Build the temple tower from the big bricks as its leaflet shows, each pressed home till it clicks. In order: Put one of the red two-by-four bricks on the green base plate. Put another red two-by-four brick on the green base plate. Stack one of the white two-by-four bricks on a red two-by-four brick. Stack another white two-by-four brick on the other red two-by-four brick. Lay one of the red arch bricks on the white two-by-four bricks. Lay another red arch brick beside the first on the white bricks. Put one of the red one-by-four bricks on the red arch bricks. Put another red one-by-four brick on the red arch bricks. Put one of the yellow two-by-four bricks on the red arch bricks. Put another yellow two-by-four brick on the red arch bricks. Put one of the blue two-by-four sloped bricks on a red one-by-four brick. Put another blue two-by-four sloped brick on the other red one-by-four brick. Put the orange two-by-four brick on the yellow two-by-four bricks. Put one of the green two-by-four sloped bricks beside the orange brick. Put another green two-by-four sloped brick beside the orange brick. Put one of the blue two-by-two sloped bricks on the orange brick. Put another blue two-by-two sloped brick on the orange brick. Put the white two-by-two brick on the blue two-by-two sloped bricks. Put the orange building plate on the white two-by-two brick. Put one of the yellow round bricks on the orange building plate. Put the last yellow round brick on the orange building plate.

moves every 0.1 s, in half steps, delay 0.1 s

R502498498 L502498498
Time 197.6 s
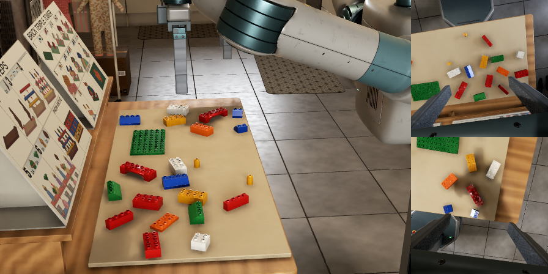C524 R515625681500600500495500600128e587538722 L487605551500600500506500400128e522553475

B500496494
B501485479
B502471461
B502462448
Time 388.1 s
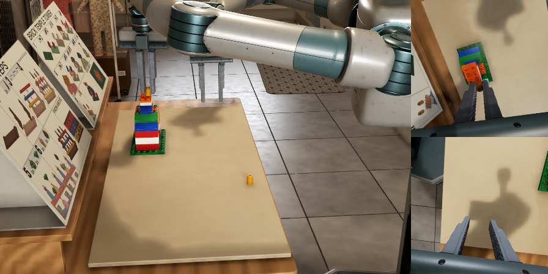C524 R504662674500600500400500496043e555587742 L460637623500600500599500489015e496573545

L496482512
L493484522
L490492525
L492498524
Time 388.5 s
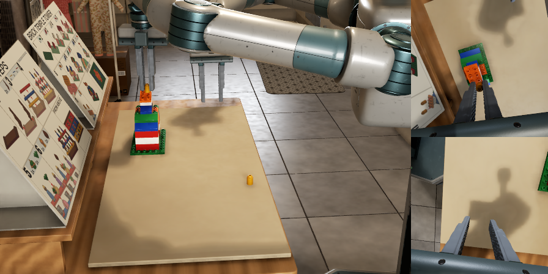C524 R504662674500600500400500496043e555587742 L459634625500600500599500489015e496572549

L494504517
L497510510
L500512504
L501512502
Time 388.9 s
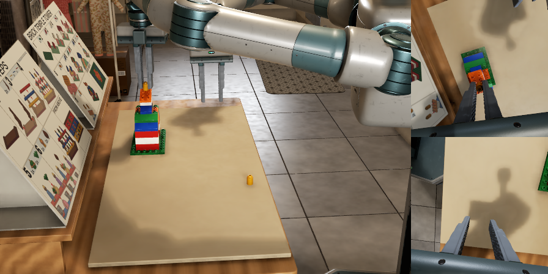C524 R504662674500600500400500496043e555587742 L458635629500600500599500489015e497573552

L503512501
L503512501
L503512501
L502516499
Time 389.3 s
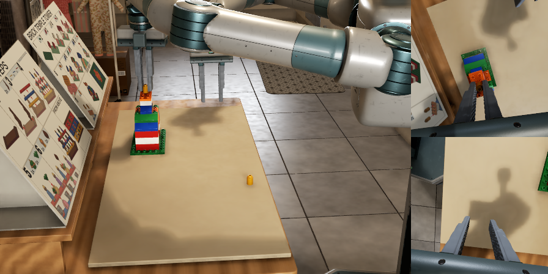C524 R504662674500600500400500496043e555587742 L458637629500600500599500489015e496574553

L501518497
L501518497
L503516497
hold
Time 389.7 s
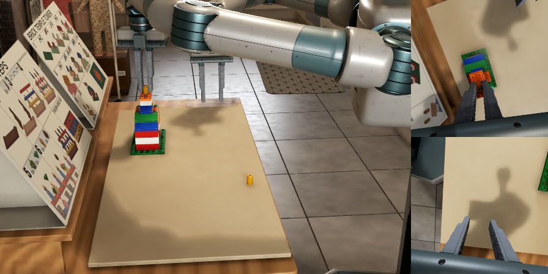C524 R504662674500600500400500496043e555587741 L458638629500600500599500489015e496574553

hold
L503508497
L503500497
L502494495
L504488492
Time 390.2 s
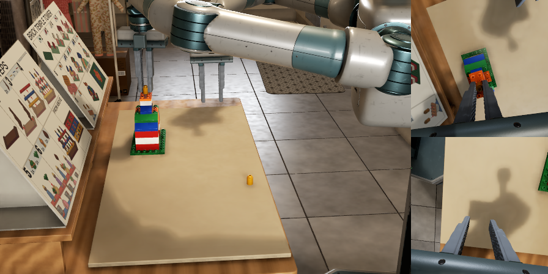C524 R504662674500600500400500496043e554587741 L458638629500600500599500489015e496574553

L508486482
L513486472
L516492464
L515498465
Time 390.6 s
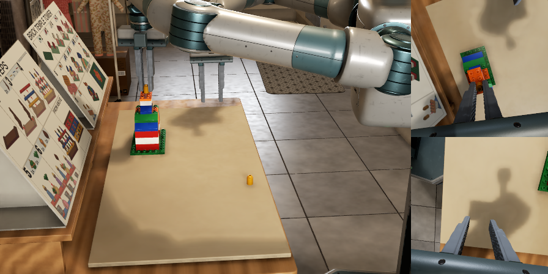C524 R504662674500600500400500496043e555587742 L459636627500600500599500489015e496573551

L509504473
hold
L504504494
hold
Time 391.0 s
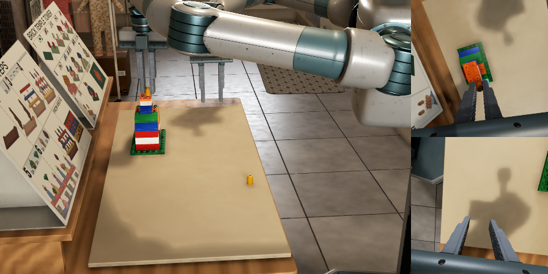C524 R504662674500600500400500496043e555587742 L460637623500600500599500489015e496573546

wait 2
L501500497
hold
L499502498
L501504497
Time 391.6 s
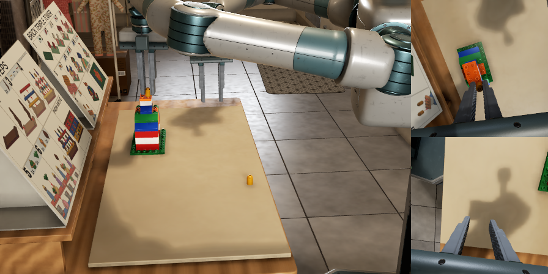C524 R504662674500600500400500496043e555587742 L460637623500600500599500489015e496574546

L501504497
L503504497
L501506497
L501510497
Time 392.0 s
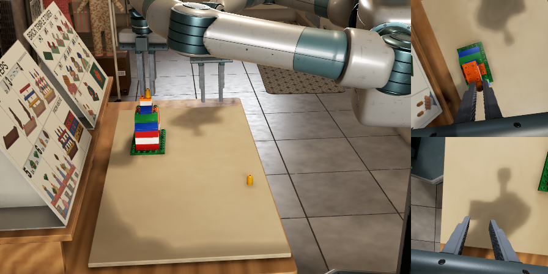C524 R504662674500600500400500496043e555587742 L460638623500600500599500489015e496574546

L501510497
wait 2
L503502497
L503500497
L503498497
L503498497500500500514
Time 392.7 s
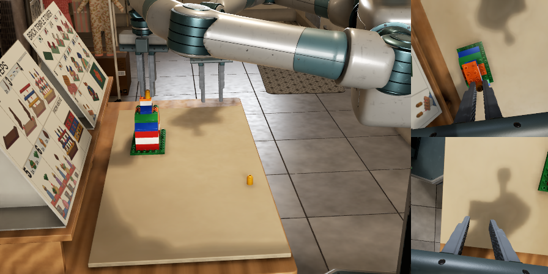C524 R504662674500600500400500496043e555587742 L460639623500600500599500489015e495575545

hold
hold
L503498497
L503494497
L503476497
